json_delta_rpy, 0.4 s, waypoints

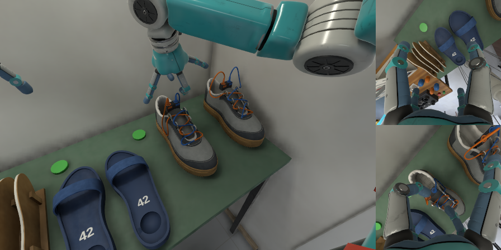R 502 -274 198, 13 -27 -95, -99 5 -15, 40, tips 0 -27 111, 96 0 109, 0 26 111, -93 0 111. L 480 88 312, 0 0 -100, 0 -100 0, 126, tips 0 73 123, 73 0 123, 0 -73 123, -73 0 123. Base. Head -36 44. Camera 143 -48 463, 58 -42 -70, -59 -81 0

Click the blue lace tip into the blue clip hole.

{"right": {"position": {"x": -18.4, "y": 0.5, "z": 45.6}, "rotation": {"roll": -0.5, "pitch": -15.6, "yaw": 0.0}, "index": {"index_x": 0.1, "index_y": 0.0, "index_z": -0.1}, "middle": {"middle_x": 0.0, "middle_y": 0.5, "middle_z": -0.1}, "ring": {"ring_x": -2.3, "ring_y": 0.0, "ring_z": -2.3}}, "left": {"position": {"x": -0.1, "y": 0.1, "z": -0.3}, "rotation": {"roll": 0.0, "pitch": -0.1, "yaw": 0.0}}}
